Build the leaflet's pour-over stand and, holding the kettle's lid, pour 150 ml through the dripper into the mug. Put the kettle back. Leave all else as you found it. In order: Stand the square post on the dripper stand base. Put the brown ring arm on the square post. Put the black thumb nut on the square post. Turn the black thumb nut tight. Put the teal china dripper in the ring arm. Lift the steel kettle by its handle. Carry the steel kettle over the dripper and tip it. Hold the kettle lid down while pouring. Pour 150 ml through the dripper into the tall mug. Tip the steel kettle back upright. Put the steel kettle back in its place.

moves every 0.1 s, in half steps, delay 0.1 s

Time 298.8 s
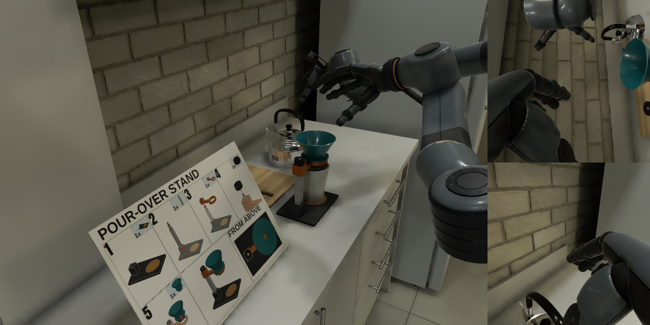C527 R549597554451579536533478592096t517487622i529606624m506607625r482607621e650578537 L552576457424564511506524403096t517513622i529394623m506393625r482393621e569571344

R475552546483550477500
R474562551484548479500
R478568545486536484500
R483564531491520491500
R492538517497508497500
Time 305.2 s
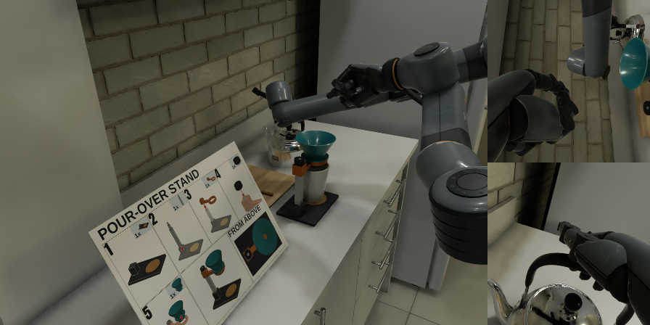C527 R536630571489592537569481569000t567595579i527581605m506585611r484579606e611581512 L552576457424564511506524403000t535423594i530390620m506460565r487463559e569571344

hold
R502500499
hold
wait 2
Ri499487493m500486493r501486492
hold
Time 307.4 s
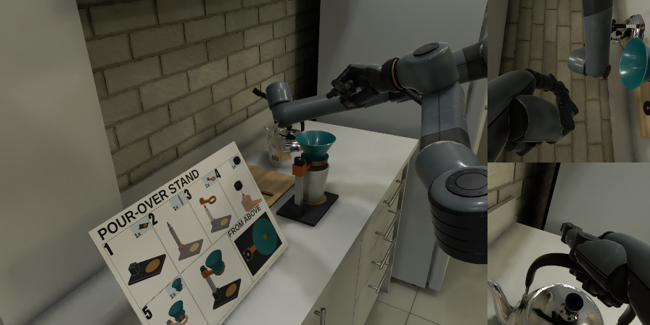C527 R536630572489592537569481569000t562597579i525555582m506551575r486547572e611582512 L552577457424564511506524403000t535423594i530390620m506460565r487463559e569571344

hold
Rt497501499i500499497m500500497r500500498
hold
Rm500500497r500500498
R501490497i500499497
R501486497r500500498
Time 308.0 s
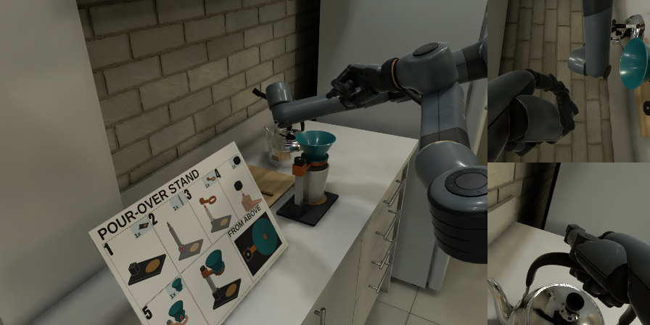C527 R536631572489592537569481569000t557599577i525554580m506550572r486547570e611582512 L552577457424564511506524403000t535423594i530390620m506460565r487463559e569571344

R501478497i500499497m500500497r500500498
R503468497i500498496m500500496r500500497
R503460497r500500497
R505450496m500500496r500500497
R505446491500496500500i500499496r500500497e515486524
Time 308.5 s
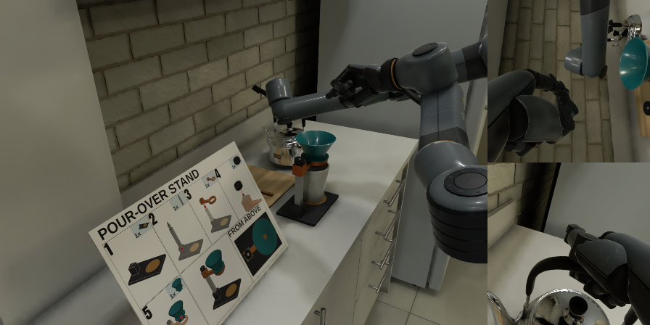C527 R536627572489592537569481569000t557599577i525552578m506550569r486547567e612581514 L552577458424564511506524403000t535423594i530390620m506460565r487463559e569571344

R510448487500488500500i500499496m500500496r500500497e532492536
R516452482499480498500r500500497e546500543
R521454478499474498500i500499496m500500496r500500497e555502545
R521456473499470498500r500500497e559500544
R522458471499470498500i500499496m500500496e557496540
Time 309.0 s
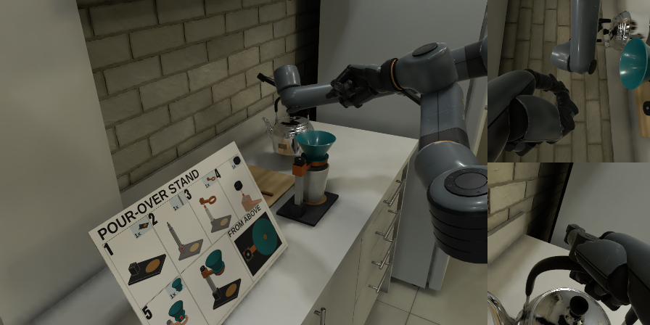C527 R539616569484592536559480578000t557599577i525551576m506549567r486547562e622580523 L552577458424564511506524403000t535423594i530390620m506460565r487463559e569571344

R522460471499470498500r500500497e553492535 L503498497
R523460472498470496500i500499496m500500497e551490532
R523462472498470496500m500501497e551486530
R524462470499470498500m500501497r500501498e550484528
R523460468499470498500i500499496m500501497r500501498e551480526
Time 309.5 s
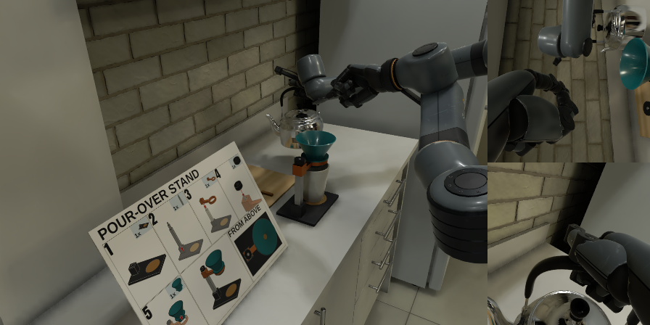C527 R544608562476592531534478592000t557599577i525549573m506548564r486546559e637579533 L552577458424564511506524403000t535423594i530390620m506460565r487463559e569571344

R524460470499470498500m500501497e547478523
R524460470499470498500i500500496m500501497r500501497e549474522
R525460467499470498500i500500496m500501497
R525458467499470498500m500501497
R526458469498470496500i500500496m500501497r500501497
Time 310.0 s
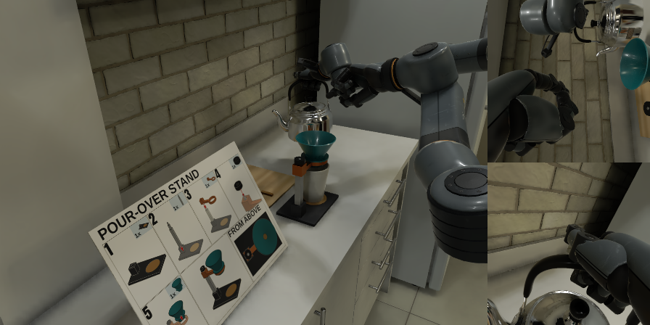C527 R549600553469592523506478597000t557599577i525548570m506547562r486545558e651573539 L552577458424564511506524403000t535423594i530390620m506460565r487463559e569571344

R526460469497470497500m500501497
R526460469497470499500m500501497
R524458470499470498500i500500496m500501497r500501497e551454510
R524458470499470498500m500501497e552448508
R525460472497470499500t501500500m500501497e552448503 L514498507501498502500
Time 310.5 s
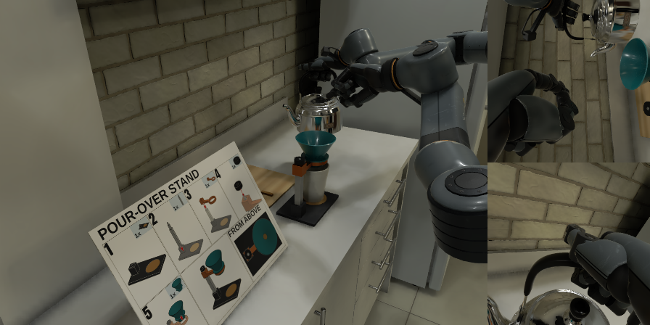C527 R555592545465593513478478595000t557599577i525547568m506546560r486544556e664564542 L552577458424564511506524403000t535423594i530390620m506460565r487463559e569571344

R525460472498468496500t503499501i500500496m500501497r500501497e550452500 L536500528501496502500
R523460472498468496500t504499501m500501497e542468497 L553502544500496500500
R521462473499470498500t504498501m500501497e538482496 L557502549500496500500
R520464476501470497500t505498501m500501497r500501497e532500494 L559502548500496500500
R520462476500470496500t506497501i500500496m500501497e530518493 L558504546500496500500
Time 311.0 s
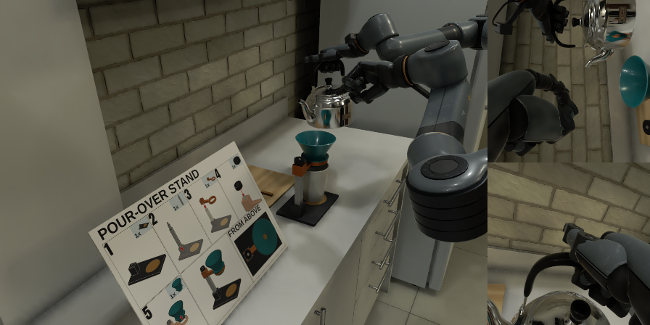C527 R561584538464593502451480585000t561598578i525547566m506546558r486543553e678555542 L561577466423563509509524403000t535423594i530390620m506460565r487463559e567573357

R520460476502470495500m500501497e524522494 L555502545501496502500
R520464476504472494500m500501497r500501497e522516495 L555504545500494500500
R516468477504474494500m500501497e514510496 L558502546
R513470481502478495500m500501497e510504498 L559500548500496500500
R512476484502482495500m500501497 L555504545500496500500
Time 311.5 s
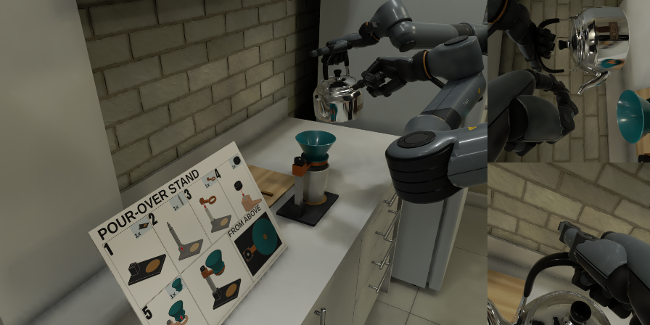C527 R565577531468595495429480568000t567595579i525546565m506545557r486543552e684560540 L576578479423564505513524404000t535423594i530390620m506460565r487463559e569573380

R510478487505486496500i500500496r500501497 L555504545502496499500
R507484490503492497500m500501497 L544502535
R504488494501496497500 L524500514
R503490497m500502497 L506498499501500502500
R503490497503500497500
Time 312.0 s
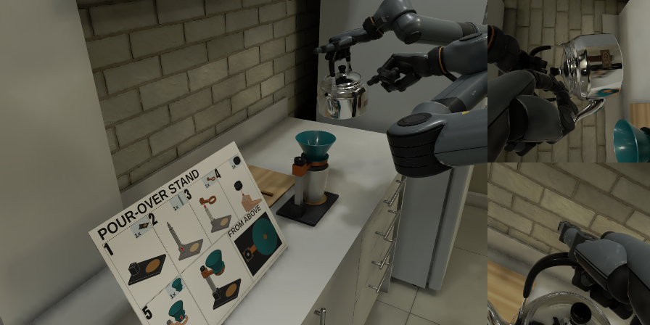C527 R567575529470595493422480559000t567595579i525546564m506545556r486542550e686561539 L588579490423564503516524404000t535423594i530390620m506460565r487463559e574573395

L500498496500500500500
hold
hold
hold
R503490497500500496500
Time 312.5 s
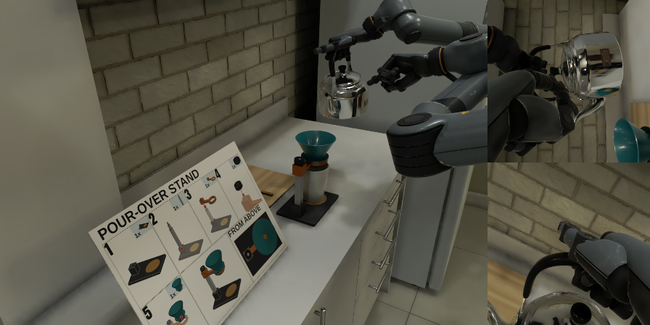C527 R567575529471595493422480559000t567595579i525546564m506545556r486542550e686561539 L587579489423563503516524404000t535423594i530390620m506460565r487463559e574573395

R504488494 L504496494
R504488494
hold
L503498497
hold
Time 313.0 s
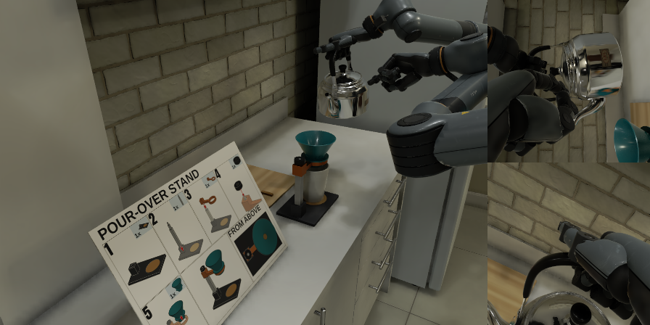C527 R567575529472596493421481559000t567595579i525546564m506545556r486542550e685560540 L588579489423563503516524404000t535423594i530390620m506460565r487463559e574573395

R503492497 L501500497
R498502495505500496500 L490504511
R491512491506502495500 L476510526
R487516490508502494500 L469510534
R488516492508500494500 L470508535
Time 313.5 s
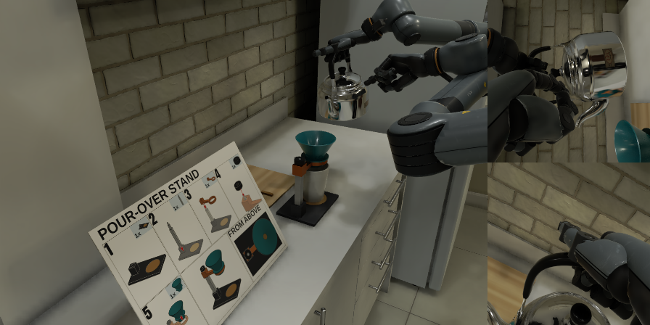C527 R566577528473596495422481559000t567595579i525546564m506545556r486542550e684558540 L585580492423563503516524404000t535423594i530390620m506460565r487463559e574573396

R492512492506500495500 L474504536
R495508494505502496500 L477502537
R499500494 L483506530e504490514
R502494495503500497500r500501497 L490512522e502492510
L497514512
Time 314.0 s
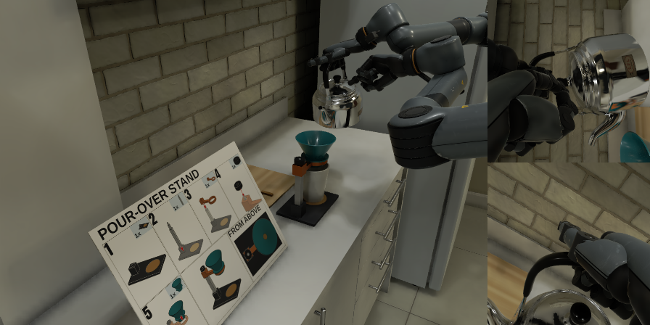C527 R563582527475597500422480559000t567595579i525546564m506545556r486542550e681553541 L577582502423563502517524404000t535423594i530390620m506460565r487463559e576571400

L500512504
L500508500
L502504499
hold
R504490498 L503500497
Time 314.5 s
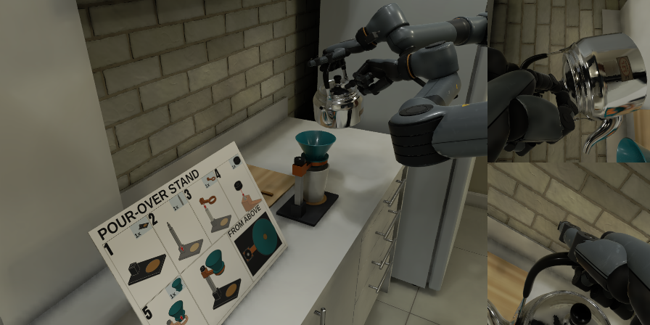C527 R563582527476597500422480559000t567595579i525546564m506545556r486542550e681553541 L577586505423563503516524404000t535423594i530390620m506460565r487463559e576571400

hold
hold
hold
hold
hold
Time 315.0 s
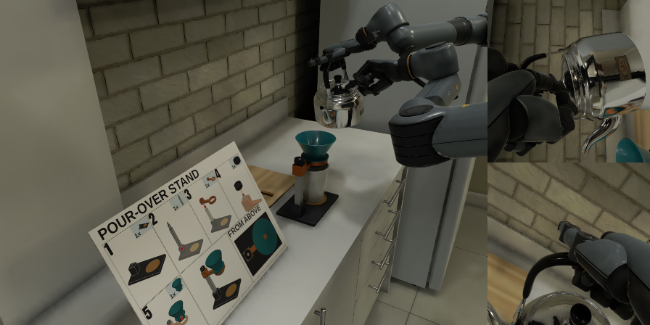C527 R563582527476597500422480559000t567595579i525546564m506545556r486542550e681553541 L577586505423563503516524404000t535423594i530390620m506460565r487463559e576571400

hold
hold
hold
hold
hold
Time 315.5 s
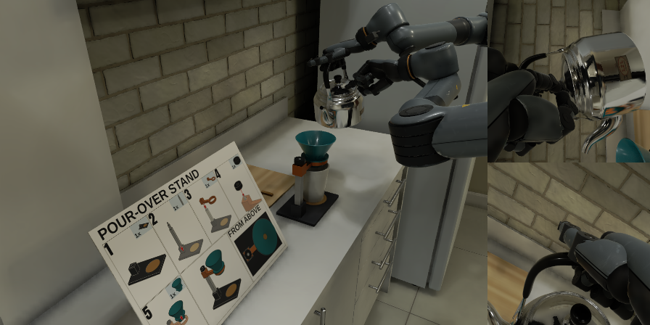C527 R563582527476597500422480559000t567595579i525546564m506545556r486542550e681553541 L577586505423563503516524404000t535423594i530390620m506460565r487463559e576571400

hold
hold
hold
hold
hold
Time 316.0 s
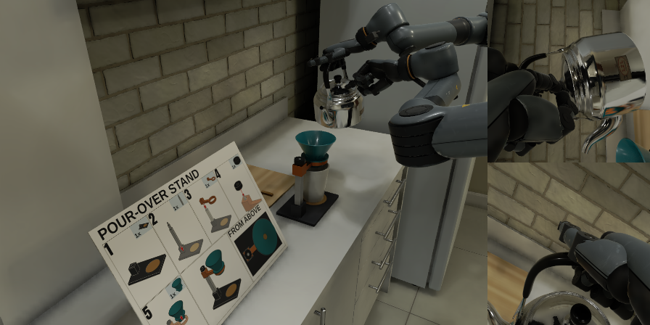C527 R563582527476597500422480559000t567595579i525546564m506545556r486542550e681553541 L577586505423563503516524404000t535423594i530390620m506460565r487463559e576571400

hold
hold
hold
hold
R500488491508500492500 L500496496
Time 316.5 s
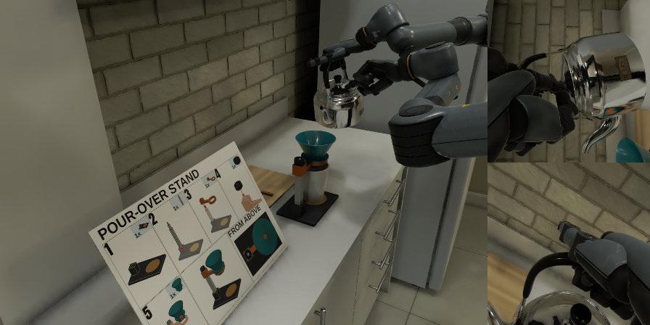C527 R563582527476597500421480559000t567595579i525546564m506545556r486542550e681553541 L577586505423563503516524404000t535423594i530390620m506460565r487463559e576571400

R498486486513502490500 L499496494
R496486482517502488500 L498496490
R499486483517500488500i500500496 L498496490
hold
R505488496505502496500 L503498497
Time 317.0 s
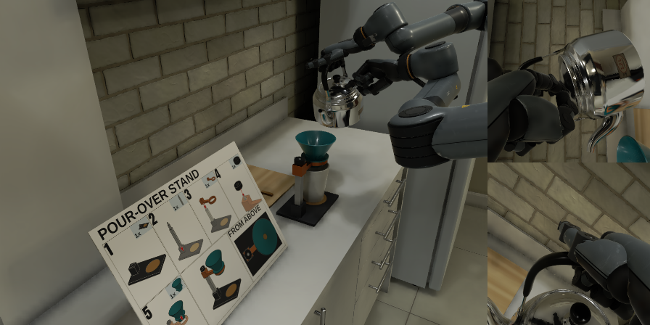C527 R562582525482598510421479557000t567595579i525545564m506545556r486542550e676539541 L576585504423563503516524404000t535423594i530390620m506460565r487463559e576571399

hold
R504490498501500497500
hold
hold
Li500500501
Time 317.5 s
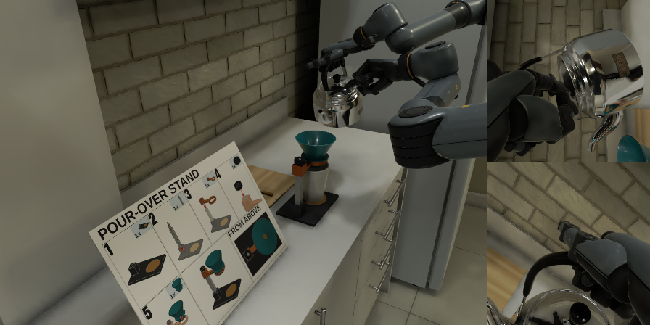C527 R563581525483598511421479557000t567595579i525545564m506545556r486542550e676537540 L576585504423563503516524404000t535423594i530390620m506460565r487463559e576571399

hold
hold
L504498498500500500500
Li500501500
Li500501500
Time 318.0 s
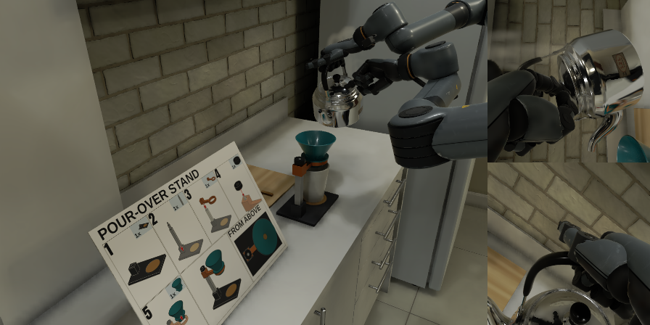C527 R563581525483598511421479557000t567595579i525545564m506545556r486542550e676537540 L576585504423563503516524404000t535423594i529391622m506460565r487463559e576571399

hold
Li500498499
hold
hold
Li500498499
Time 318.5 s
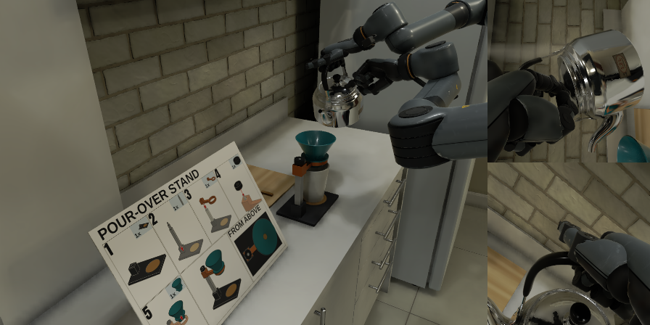C527 R563581525483598511421479557000t567595579i525545564m506545556r486542550e676537540 L576585504423563503516524404000t535423594i529391621m506460565r487463559e576571399

hold
hold
hold
hold
hold
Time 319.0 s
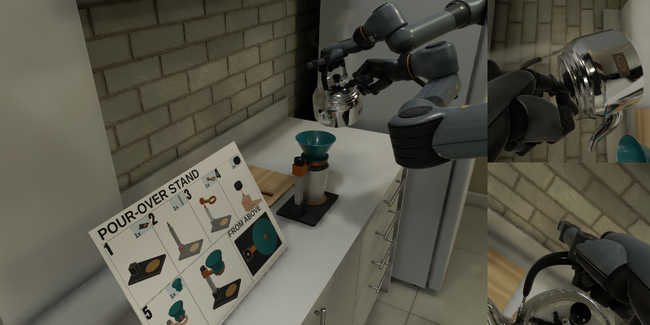C527 R563581525483598511421479557000t567595579i525545564m506545556r486542550e676537540 L576585504423563503516524404000t535423594i530390621m506460565r487463559e576571399

hold
R504486489509498491500e492438486 L501498493
R503486483515496489500e484394468 L500498489
R503484488514498492500e490416472 Li500499499
R503490488506498493500e492464486
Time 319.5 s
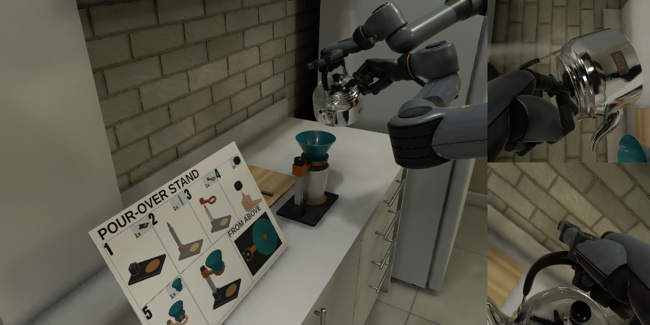C527 R563581525485598516419479555000t567595578i525545564m506545556r486542550e674527538 L576585503423563503516525404000t535423594i530389620m506460565r487463559e575572399

R503488497e498486496
Re498490496 Li500501500
hold
Li500500501
Li500499500
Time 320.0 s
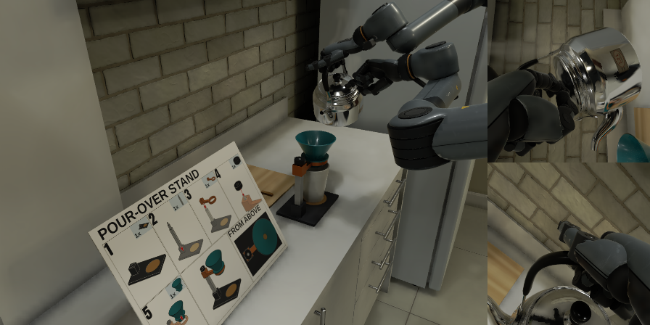C527 R563581524487598517418479554000t567595578i525545564m506545556r486542550e674524536 L576585503423563503516525404000t535423594i530390620m506460565r487463559e575572398

Li500501501
R503490497503500497500e495474489 L501498497
R502490495506500495500e488452479 L500500496
R501490493e488452477
R501490493504500494500
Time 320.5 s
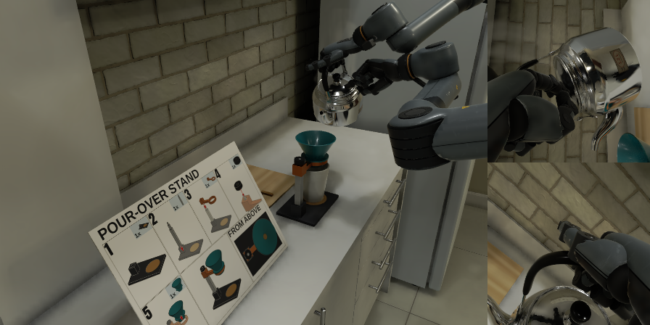C527 R563581524487597519418479554000t567595578i525545563m506545556r486542550e673520535 L576585503423563503516525404000t535423594i530390621m506460565r487463559e575571398

hold
L501498497
hold
hold
R501490493505500496500 Li500499500
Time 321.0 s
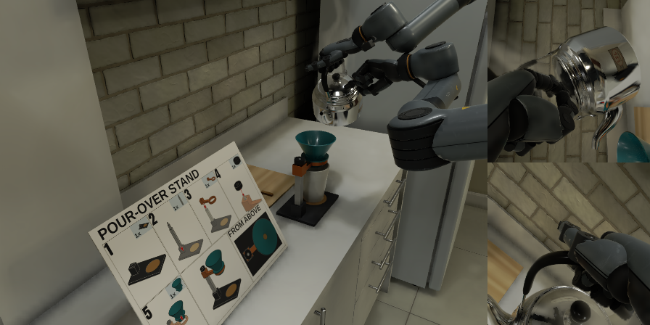C527 R562581523489597519418480554000t567595578i525545563m506545556r486542550e672517533 L575585502423563503516525404000t535423594i529391621m506460565r487463559e575572398

R500490491508500494500 L499500494
R500490491 Li500499499
Li500498499
Li500499499
hold
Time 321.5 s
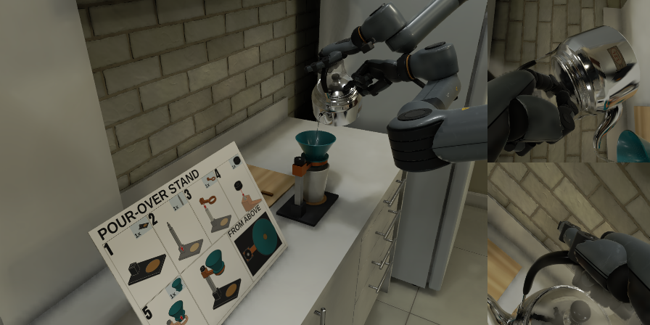C527 R562581522490597522418479553000t567595578i525545563m506544556r486542550e670513531 L575585502423563503516525404000t535423594i529391621m506460565r487463559e575572397

hold
R503490492506502495500 L502498495
R500490489508502494500
R500490489506500495500 L499498494
hold
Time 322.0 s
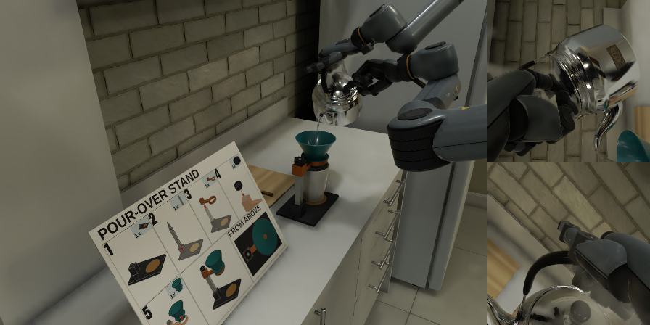C527 R562581522491597524418479553000t567595578i525545563m506544556r486542550e668510529 L575585502423563503516524404000t535423594i529391620m506460565r487463559e575572397

hold
hold
hold
R501490493504500494500 L502498495
R500490491506500493500 L499500494
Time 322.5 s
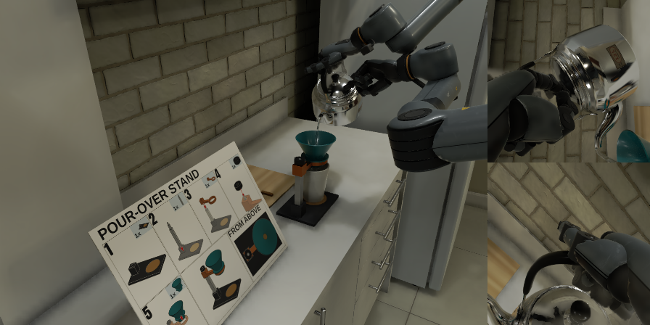C527 R562581522491596525417479552000t567595578i525545563m506544556r486542550e668510529 L575585502423563503516524404000t535423594i529391621m506460565r487463559e575572397

L499500494i500498500
hold
hold
hold
Li500498499
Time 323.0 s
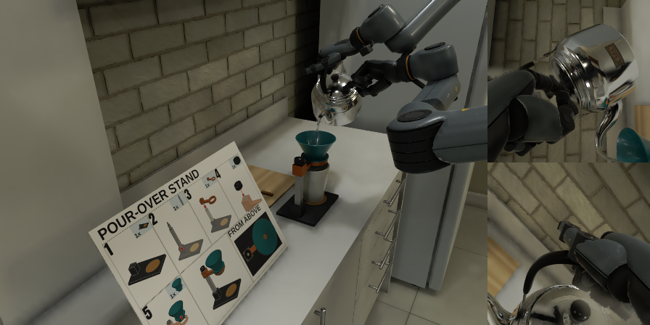C527 R562581522493596526417480552000t567595578i525545563m506544556r486542550e667508528 L575585501423563503516525404000t535423594i530390621m506460565r487463559e574572397

Li500497499
hold
hold
Li500498499
Li500499499
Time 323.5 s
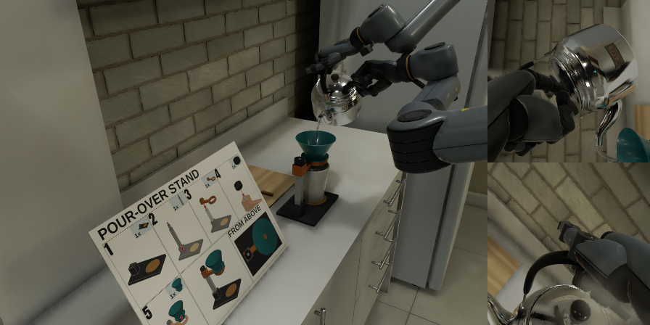C527 R562581522493596526417480552000t567595578i525545563m506544556r486542550e667508528 L575585501423563503516525404000t535423594i530389621m506460565r487463559e574572397

Li500498499
Li500498498
Li500498499
hold
hold
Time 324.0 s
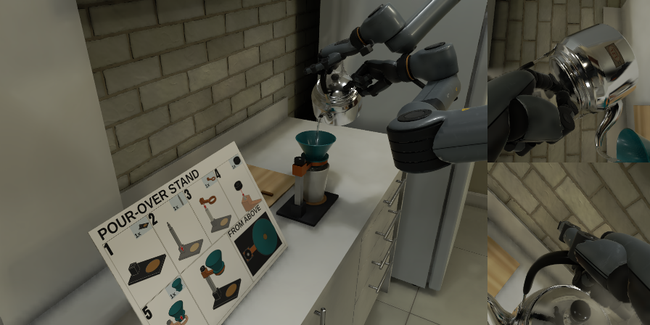C527 R562581522493596526417480552000t567595578i525545563m506544556r486542550e667508528 L575585501423563503516525404000t535423594i530390620m506460565r487463559e574572397

hold
hold
hold
Li500499499
hold
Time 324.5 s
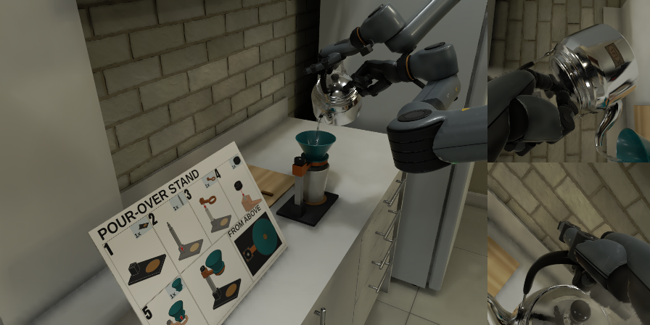C527 R562581522493596526417480552000t567595578i525545563m506544556r486542550e667508528 L575585501423563503516525404000t535423594i530390620m506460565r487463559e574572397

hold
Li500500501
hold
Li500499500
hold
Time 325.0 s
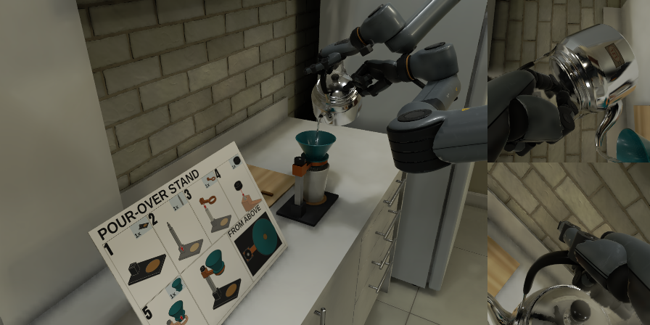C527 R562581522493596526417480552000t567595578i525545563m506544556r486542550e667508528 L575585501423563503516525404000t535423594i530390621m506460565r487463559e574572397

hold
hold
hold
hold
hold
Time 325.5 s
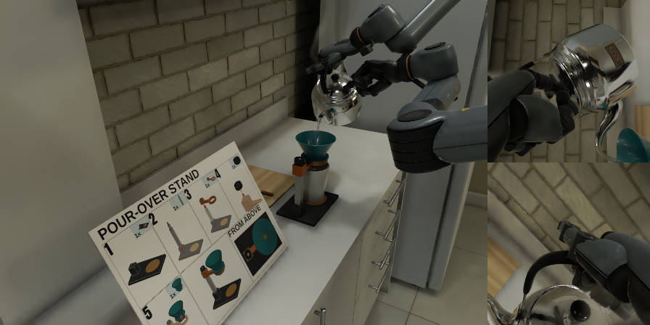C527 R562581522493596526417480552000t567595578i525545563m506544556r486542550e667508528 L575585501423563503516525404000t535423594i530390621m506460565r487463559e574572397

hold
hold
hold
hold
hold
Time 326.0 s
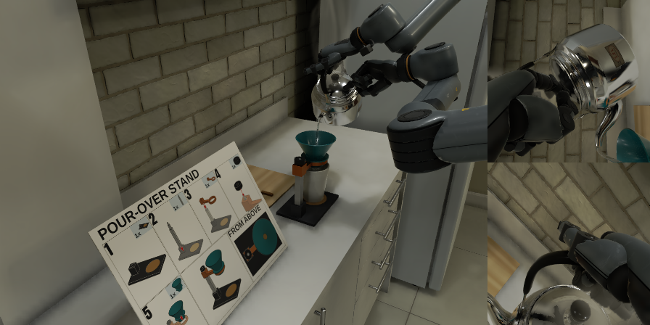C527 R562581522493596526417480552000t567595578i525545563m506544556r486542550e667508528 L575585501423563503516525404000t535423594i530390621m506460565r487463559e574572397

hold
hold
hold
hold
hold
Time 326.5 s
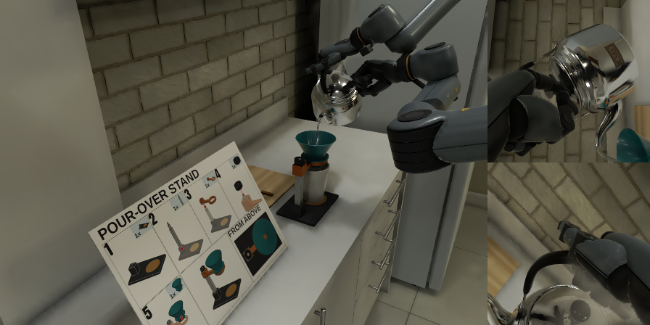C527 R562581522493596526417480552000t567595578i525545563m506544556r486542550e667508528 L575585501423563503516525404000t535423594i530390621m506460565r487463559e574572397

hold
hold
hold
hold
hold
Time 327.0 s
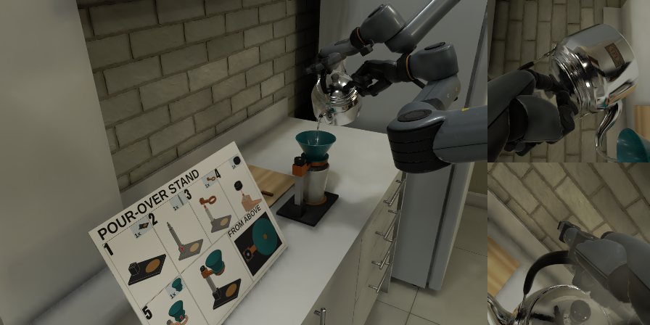C527 R562581522493596526417480552000t567595578i525545563m506544556r486542550e667508528 L575585501423563503516525404000t535423594i530390621m506460565r487463559e574572397

hold
hold
hold
hold
hold
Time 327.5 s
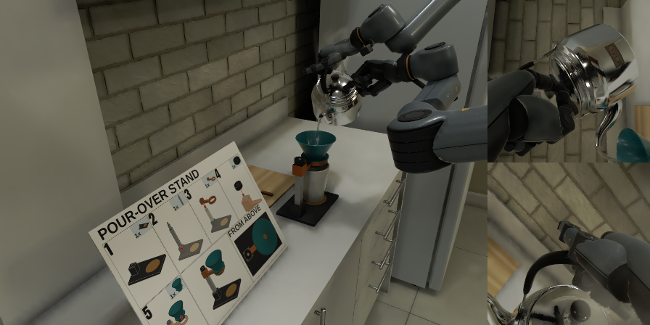C527 R562581522493596526417480552000t567595578i525545563m506544556r486542550e667508528 L575585501423563503516525404000t535423594i530390621m506460565r487463559e574572397

hold
hold
hold
hold
hold
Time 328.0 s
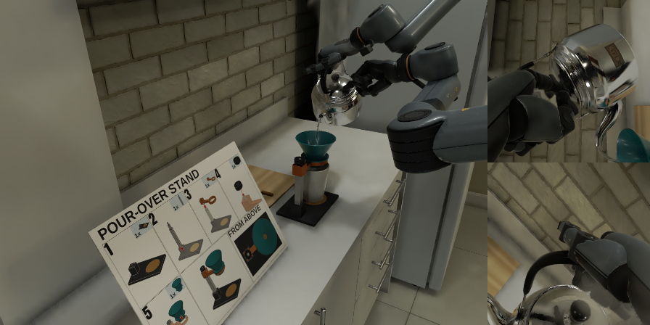C527 R562581522493596526417480552000t567595578i525545563m506544556r486542550e667508528 L575585501423563503516525404000t535423594i530390621m506460565r487463559e574572397

hold
hold
Li500500499
hold
hold
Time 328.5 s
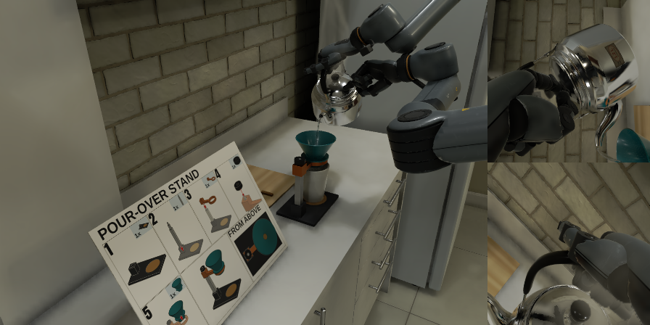C527 R562581522493596526417480552000t567595578i525545563m506544556r486542550e667508527 L575585501423563503516525404000t535423594i530390620m506460565r487463559e574572397

Li500501501
Li500501501
hold
Li500500501
Li500499500
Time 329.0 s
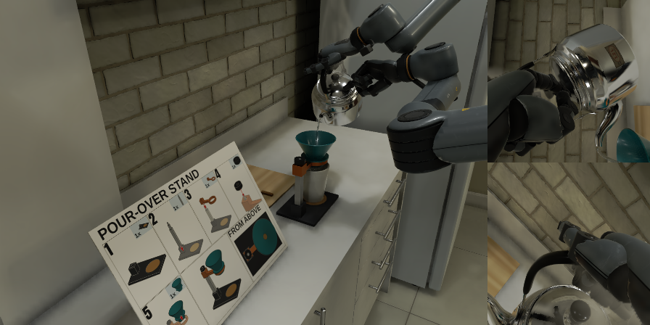C527 R562581522493596526417480552000t567595578i525545563m506544556r486542550e667508527 L575585501423563503516525404000t535423594i529391621m506460565r487463559e574572397

L502498499
R506488504496502502500 L505498502
R510488509492502506500 L507498506i500498499
R512490512488500508500e537586549 L508498508
R511492510487500506500e535606554 L508498508
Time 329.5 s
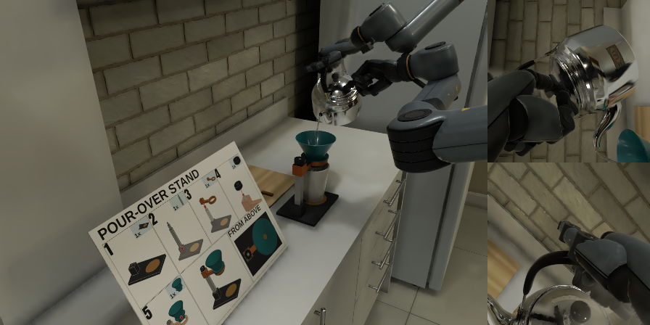C527 R562581523490597523418479553000t567595578i525545563m506544556r486542550e670513531 L575585502423563503516525404000t535423594i529390621m506460565r487463559e575572398

R508494503492500501500e518570531
R505492496499500498500e501516508
R500488491e498494501
Re501488497 Li500499500
Re503488497
